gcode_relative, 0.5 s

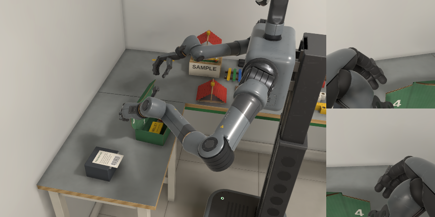R 552 -183 218, 20 56 -81, 96 -28 4, 32, tips 17 23 123, 26 71 124, 6 71 124, -15 72 121. L 563 160 215, 13 -59 -80, -99 -16 -4, 32, tips 17 -23 124, 26 -71 124, 6 -71 124, -15 -71 121. Base. Camera 81 1265 1152, 24 -76 -61, -96 -30 -1

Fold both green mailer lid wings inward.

T1 G91 G1 X0.0 Y0.0 Z0.0 A0.0 B0.0 C0.0 S32.4
T2 G91 G1 X10.7 Y-1.9 Z0.8 A-0.2 B0.1 C0.4 S32.2
